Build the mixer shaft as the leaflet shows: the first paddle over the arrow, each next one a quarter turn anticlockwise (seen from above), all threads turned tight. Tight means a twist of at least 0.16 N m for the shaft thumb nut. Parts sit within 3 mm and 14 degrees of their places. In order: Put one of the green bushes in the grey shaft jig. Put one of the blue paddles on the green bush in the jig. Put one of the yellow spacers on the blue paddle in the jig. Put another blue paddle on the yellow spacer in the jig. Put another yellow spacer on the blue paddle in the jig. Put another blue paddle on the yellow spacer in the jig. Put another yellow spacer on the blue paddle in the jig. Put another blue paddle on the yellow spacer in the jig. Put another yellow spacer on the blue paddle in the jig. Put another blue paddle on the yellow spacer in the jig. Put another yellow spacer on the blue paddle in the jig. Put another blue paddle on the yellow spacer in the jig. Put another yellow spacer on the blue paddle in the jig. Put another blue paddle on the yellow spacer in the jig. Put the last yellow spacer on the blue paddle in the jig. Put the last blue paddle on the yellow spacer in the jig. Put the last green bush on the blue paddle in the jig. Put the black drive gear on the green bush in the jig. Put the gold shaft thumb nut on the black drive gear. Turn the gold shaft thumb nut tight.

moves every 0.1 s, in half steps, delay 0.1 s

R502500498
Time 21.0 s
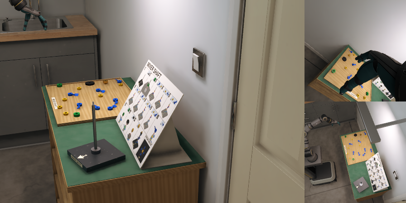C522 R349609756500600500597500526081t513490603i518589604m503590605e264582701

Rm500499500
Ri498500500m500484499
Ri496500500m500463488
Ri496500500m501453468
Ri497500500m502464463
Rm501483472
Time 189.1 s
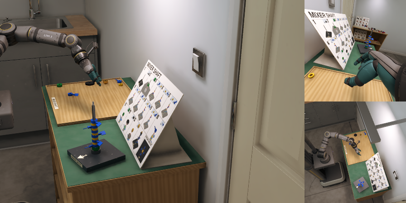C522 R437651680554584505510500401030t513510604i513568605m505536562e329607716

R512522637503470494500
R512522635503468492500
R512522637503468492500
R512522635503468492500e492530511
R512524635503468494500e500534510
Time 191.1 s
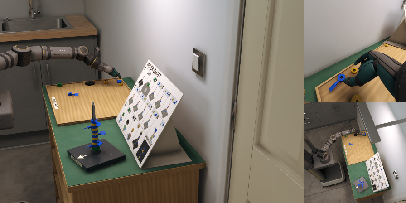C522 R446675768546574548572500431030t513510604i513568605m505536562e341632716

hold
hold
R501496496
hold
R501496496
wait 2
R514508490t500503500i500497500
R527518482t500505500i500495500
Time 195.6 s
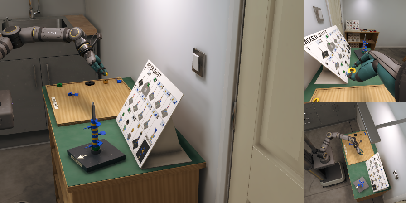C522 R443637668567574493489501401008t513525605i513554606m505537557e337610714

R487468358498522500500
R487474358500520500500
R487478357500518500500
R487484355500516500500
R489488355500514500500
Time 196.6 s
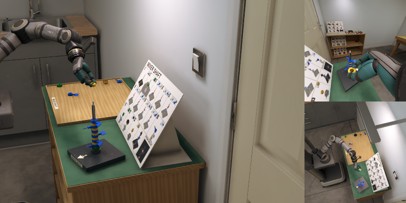C522 R438629610563575478466500406008t514524605i513553606m505537557e355599696

R487494369500508500500
R491496387
R494496420500504498500
R497498453
hold
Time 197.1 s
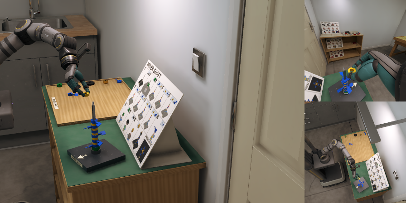C522 R436628585562575475462500408008t514524605i513553606m505537557e363596681

hold
R500498500
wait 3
R500500502
R500502502
hold
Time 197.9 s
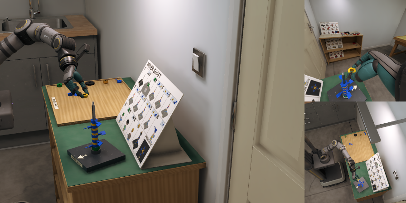C522 R436628583562574474461500408008t514524605i513553606m505537557e364596679

hold
hold
R517502494
R532506487
R543512482
R541518484
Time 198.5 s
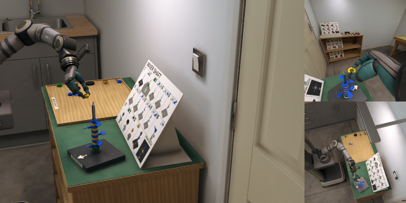C522 R437628582562574474461500408008t514524605i513553606m505537557e365597678

R528524490
R515532494
R505536497
R502544498
R500558500
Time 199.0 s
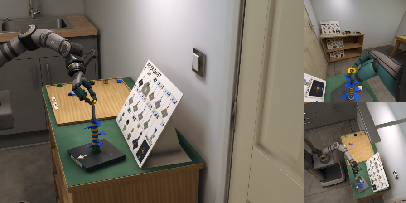C522 R443633580562574474461500408008t514524605i513553606m505537557e369601675

R500570500
R500570500
R500558500
R500536500t499505499
hold
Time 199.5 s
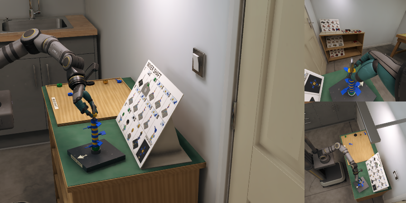C522 R443646580562574474461500408008t514524605i513553606m505537557e371605676

R500506500
hold
hold
hold
R500498500t500503499i500497499
R500496500t499500500i500500501
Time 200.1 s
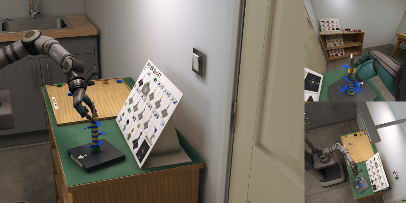C522 R443648580562574474461500408008t513524605i513553605m505537557e371606676

Rt500499500i500501500
R498492502t500498500i500502500
R493482503t500498500i500502499
R482470509t500497500i500503500
R458462524t500493500i500508500m500500502
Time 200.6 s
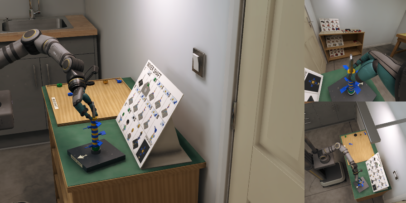C522 R442647580562574474461500408012t513522605i513555605m505537557e371606676

R437462543500498500500t500488500i500512500m500499503
R434470573500496500500i500512500m500500504
R447482599500492500500t500493499m500500503
R472496621500490500500m500501502
R490506636500488502500
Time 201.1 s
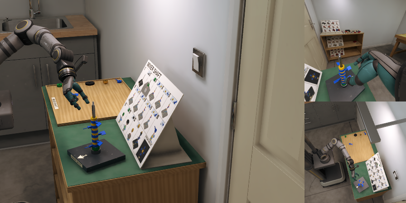C522 R432640593563574476464500407030t513510605i513569606m505536561e361598687

R503512644500488502500m500500501
R506514647500488502500e437534584
R508514647500486500500e436538575
R510514649502486500500
R508514647502486500500
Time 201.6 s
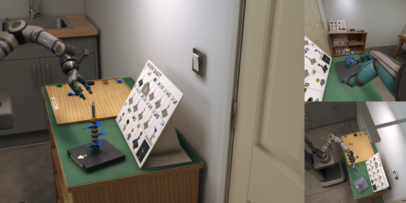C522 R432643622565574481472500404031t513509604i513570606m505536562e348602704

R510514647502486500500
R508514647500486500500
R510514647500486500500
R508514647500486500500
R510514647500484500500
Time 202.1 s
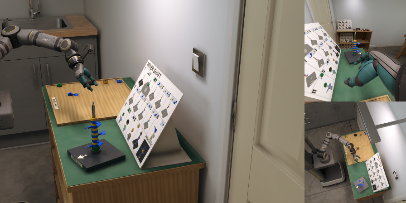C522 R434645652566574487482500402031t513509604i513570606m505536562e335610715

R509516645502480502500
R509516645502476502500
R509518645502472502500
R511520645500466500500
R511522643500460500500
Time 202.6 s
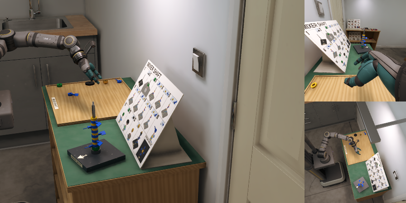C522 R436649682567574498497500400031t513509604i513570606m505536562e326615719

R510522639500454500500
R510522635502450500500
R511522631502448500500
R511522629502448500500
R511522629500448500500
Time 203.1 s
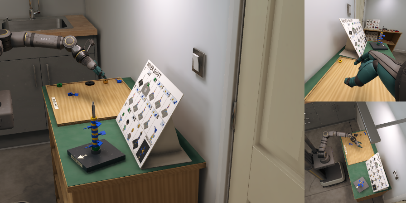C522 R438653710564574519528500404031t513509604i513570606m505536562e321615720

R511520629500448500500
R511520629500448500500
R513522629502448500500e519492495
R513522629502448500500e527496494
R513522627502448500500
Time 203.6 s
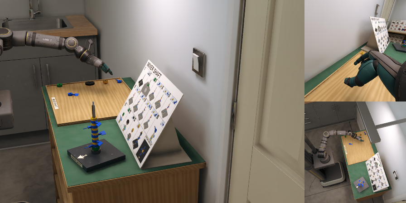C522 R440658738553575540560500420031t513509604i513570606m505536562e322613719

R513522629500448500500
R513522629500448500500
R515524628500448500500
R518536620502450500500
R520548608502454500500
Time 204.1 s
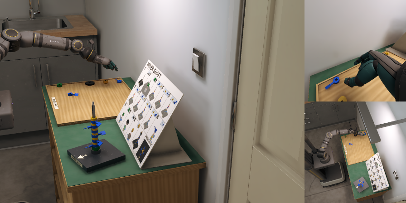C522 R442663765536575556584500446031t513509604i513570606m505536562e331614718

R521560578502466500500
R519564547502478500500
R515550520502488500500
R509528505
hold
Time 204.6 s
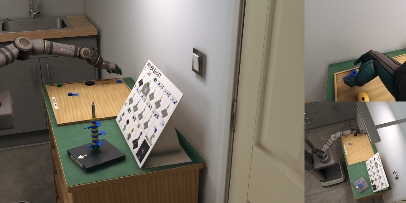C522 R445674778524574562593500464031t513509604i513570606m505536562e344623714

hold
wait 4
R501498496
hold
hold
hold
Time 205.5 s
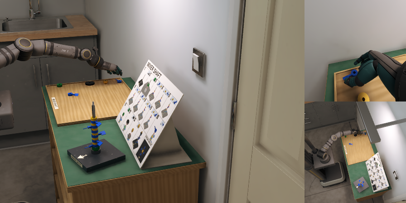C522 R445675778524574563593500464031t513509604i513570606m505536562e345624714

R513510494t500503500i500498499
R524520489t500506500i500496499
R530536486i500495500
R528542486t500505500i500495500
R520544489t500504500i500495500
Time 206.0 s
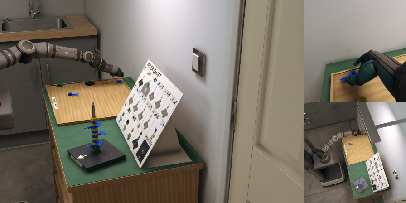C522 R448678777524574562593500464024t513514604i513566605m505536562e348627713

R511540494i500495500
R505526497t500503500i500496500
Rt500503500i500496500
Rt500503500i500496500
Rt499504500i499496500
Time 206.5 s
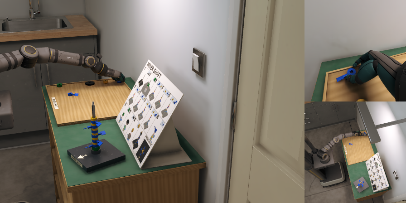C522 R450683776524574563593499464017t513518604i513560605m505536562e351632711

hold
R498510500t500504500i499496500
Rt500504500i499495500
Rt500504500
Rt500503500i499494499
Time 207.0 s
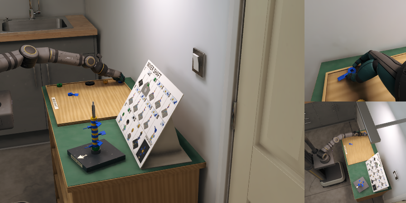C522 R451683776525574563593499464011t513524604i513559606m505536562e351632711

Rt500503500i500493499
R498498500t500504500i500495499
R499474496499502504500t500502499i500494498
R497452479500508502500t500504499i500492498m500500498
R497432451500516500500t500503499i500495499m500500497
R492432420500526500500i500498500
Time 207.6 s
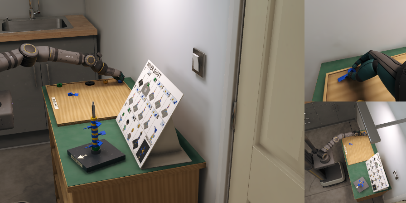C522 R450680775525574562593500463005t513527604i513554604m505536562e350629712

R490436391500534502500t500499501i499502501m500500502
R487440373500540502500t500502501i500499501
R488440363500544500500i500498501
R489442361500546500500t500505500i500496500e435462513
R489442359500548500500t500505500i501495500
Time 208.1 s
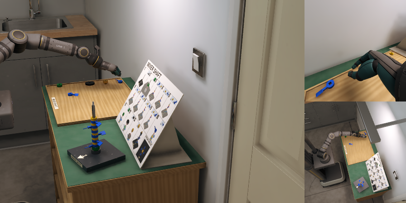C522 R449668755537574556583500444002t513529605i513552606m505536562e338614715

R489442359500548500500t500505500i501494500
R488440361500548500500t500505500
R490440361498546500500i500494500
R490440361498546500500t500504499i500496499
R490440361498546500500t500507498i501493498m500500498
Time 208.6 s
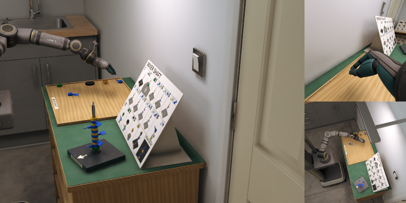C522 R447656727553574541561500421000t513535605i514546606m505536562e328609716

R490440361500548500500t500506498i501495498m500500497
R490442363500548500500
R492442363500546500500m500500497
R492444363500544500500
R492448361500542500500m500500498
